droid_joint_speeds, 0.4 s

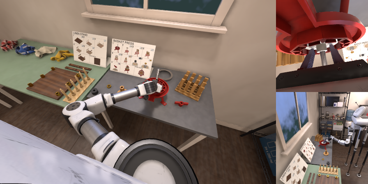R joints -77 77 102 122 146 53 -56, 789 76 121, 75 -8 -66, 10 99 0, 46. Torso joints 684. Base. Camera 242 25 691, 60 21 -77, 33 -94 0

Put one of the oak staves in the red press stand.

[-0.18, 0.13, -0.08, 0.32, -0.14, 0.11, -0.01, 0.58, 0.001, 0.000, 0.000, 0.000]
